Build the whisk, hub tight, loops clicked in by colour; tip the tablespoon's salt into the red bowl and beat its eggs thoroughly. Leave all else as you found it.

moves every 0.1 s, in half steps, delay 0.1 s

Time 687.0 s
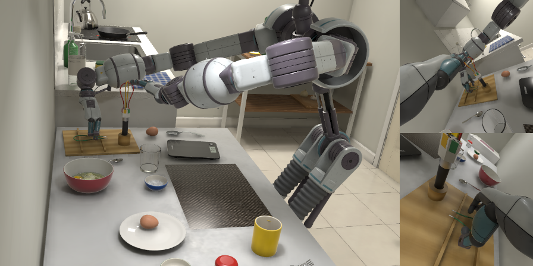C522 R405691693500600500531500405028t524525634i525592635m509554593e492610760 L468638646471588538553547430035t573372592i538323619m506310625e564555530

R500506500
R500504500
hold
hold
hold
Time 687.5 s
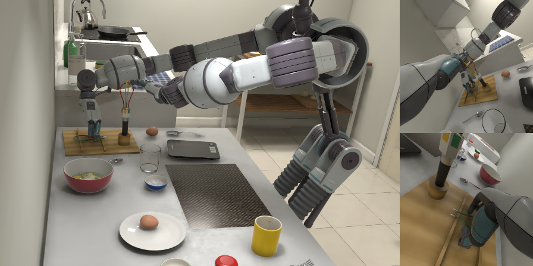C522 R405693693500600500531500405028t524525634i525592635m509554593e492611759 L468638646471588538553547430035t573372592i538323619m506310625e564555530

Rt500504500i500496500
Rt500505500i501495500
Rt500505500i501495500
R500502500t500504500i501495500
Ri500495500
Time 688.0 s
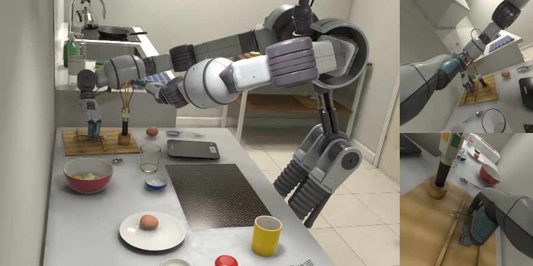C522 R405693693500600500531500405021t524529634i525587635m509554593e492611759 L468638646471588538553547430035t573372592i538323619m506310625e564555530

Ri500495500
Rt500502499i500495500
Rt500503499i501495500
Rt500500499i500499499
Rt500501499i500498498m500500497
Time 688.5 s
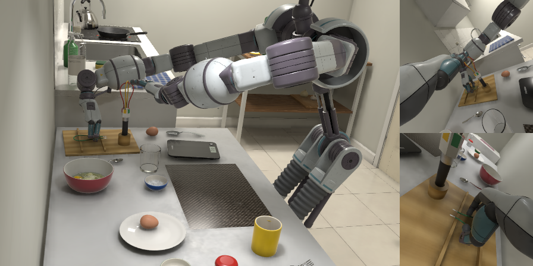C522 R405693693500600500531500405015t524532633i526581636m509554593e492611759 L468638646471588538553547430035t573372592i538323619m506310625e564555530

Rm500499496
Rt500503499i500497499
Rm500500496
Rm500500496
Rt500502500i501496500m500500496
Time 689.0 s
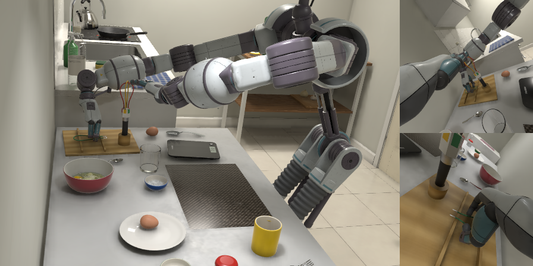C522 R405693693500600500531500405013t524533633i526580635m509554589e492611759 L468638646471588538553547430035t573372592i538323619m506310625e564555530

Ri501496499m500500496
hold
Rt500502499m500501497
R500500500
R500496500
